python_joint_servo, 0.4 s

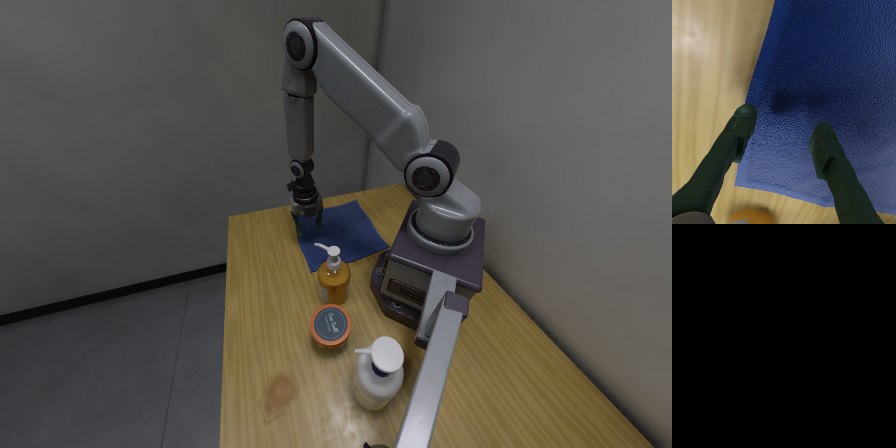R joints 4 53 123 -1 4 38, 345 -25 804, 0 0 -100, -66 -75 0, 48. Camera 38 387 1301, 33 -65 -69, -89 -46 0
arm.servo_j([0.072, 0.920, 2.147, -0.015, 0.075, 0.670])
arm.gripper.move(0.048)

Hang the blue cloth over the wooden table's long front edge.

arm.servo_j([0.071, 0.942, 2.137, -0.040, 0.066, 0.712])
